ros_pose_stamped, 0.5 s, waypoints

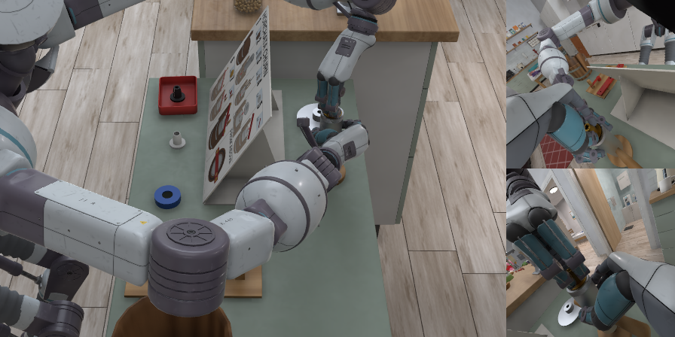R 800 80 898, -17 86 -49, 98 20 2, 41, tips 24 26 153, 30 87 154, 6 88 154. L 797 86 973, 0 -1 -100, 54 84 -1, 10, tips 21 -42 153, 30 -73 154, 5 -70 154. Base. Camera 535 -1176 2013, 5 72 -70, 100 -7 0
right_pose: {position: {x: 0.8000, y: 0.0804, z: 0.8977}, orientation: {x: -0.541, y: -0.672, z: -0.324, w: 0.389}}
right_gripper: {position: 0.0410}
right_thumb: {thumb_x: 0.0241, thumb_y: 0.0259, thumb_z: 0.1532}
right_index: {index_x: 0.0295, index_y: 0.0869, index_z: 0.1542}
right_middle: {middle_x: 0.0062, middle_y: 0.0877, middle_z: 0.1536}
left_pose: {position: {x: 0.7971, y: 0.0855, z: 0.9730}, orientation: {x: 0.284, y: 0.959, z: -0.005, w: 0.003}}
left_gripper: {position: 0.0096}
left_thumb: {thumb_x: 0.0213, thumb_y: -0.0416, thumb_z: 0.1526}
left_index: {index_x: 0.0303, index_y: -0.0729, index_z: 0.1542}
left_middle: {middle_x: 0.0049, middle_y: -0.0703, middle_z: 0.1539}
base: {forward: 0.0000, left: 0.0000, turn_left: 0.000}

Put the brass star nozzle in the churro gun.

right_pose: {position: {x: 0.7993, y: 0.0808, z: 0.8892}, orientation: {x: -0.544, y: -0.670, z: -0.318, w: 0.392}}
right_gripper: {position: 0.0265}
right_thumb: {thumb_x: 0.0270, thumb_y: 0.0760, thumb_z: 0.1332}
right_index: {index_x: 0.0291, index_y: 0.0542, index_z: 0.1424}
right_middle: {middle_x: 0.0066, middle_y: 0.0697, middle_z: 0.1478}
left_pose: {position: {x: 0.7985, y: 0.0867, z: 0.9708}, orientation: {x: 0.296, y: 0.955, z: -0.005, w: 0.004}}
left_gripper: {position: 0.0138}
left_thumb: {thumb_x: 0.0216, thumb_y: -0.0389, thumb_z: 0.1524}
left_index: {index_x: 0.0308, index_y: -0.0743, index_z: 0.1543}
left_middle: {middle_x: 0.0049, middle_y: -0.0732, middle_z: 0.1541}
base: {forward: 0.0001, left: 0.0002, turn_left: 0.000}
